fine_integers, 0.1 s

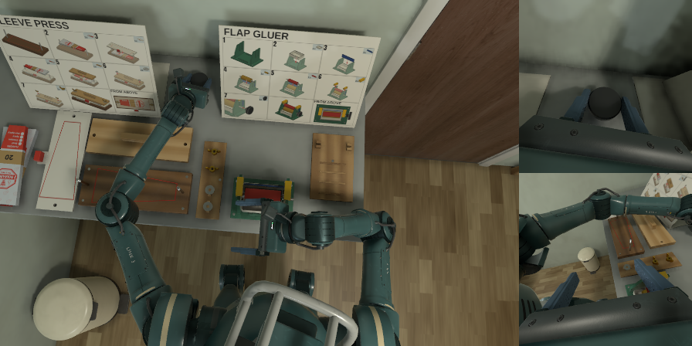R 293 94 217, 0 84 -55, 100 0 1, 100. L 755 276 35, 80 -13 -58, -17 -99 -1, 54. Base. Camera 209 44 1122, 23 1 -97, 9 -100 1
29284,9381,21735,-16201,-16281,-8798,9974,75544,27617,3457,27198,-2301,14055,5438,0,0,0

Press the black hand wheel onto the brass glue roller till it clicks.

29257,9375,21748,-16204,-16289,-8796,9974,75014,27563,6715,27203,-2292,14049,4421,-12,-4,0
